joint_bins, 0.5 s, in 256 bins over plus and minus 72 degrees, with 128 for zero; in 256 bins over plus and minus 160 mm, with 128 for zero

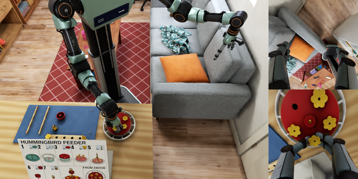R joints 13 8 79 7 -91 -23, 506 -301 65, 1 1 -100, 93 37 1, 12, tips 0 -14 144, 12 14 146, -12 16 146. L joints 45 30 58 22 -105 74, 598 488 274, 0 0 -100, 0 -100 0, 126, tips 0 75 145, 12 -74 147, -12 -74 147. Torso joints 932. Base. Camera 981 -487 1111, -48 35 -80, 61 79 -3

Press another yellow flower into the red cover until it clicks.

128 128 128 128 128 127 33 128 123 129 128 132 129 128 133 129 128 128 128 128 128 128 255 128 128 128 128 128 128 128 128 128 128 128 128 128
